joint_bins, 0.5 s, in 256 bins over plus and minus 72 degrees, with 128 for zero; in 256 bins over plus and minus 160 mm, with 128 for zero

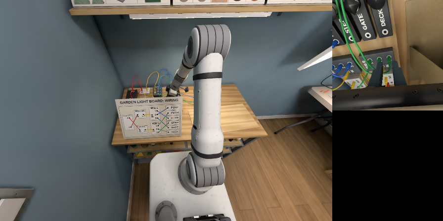R joints -1 34 109 36 38 -110, 578 91 143, 5 36 -93, -99 14 0, 19. Torso joints 520. Base. Camera -3 145 772, 59 -4 -80, -7 -100 0

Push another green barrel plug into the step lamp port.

124 136 114 34 147 208 43 128 128 128 128
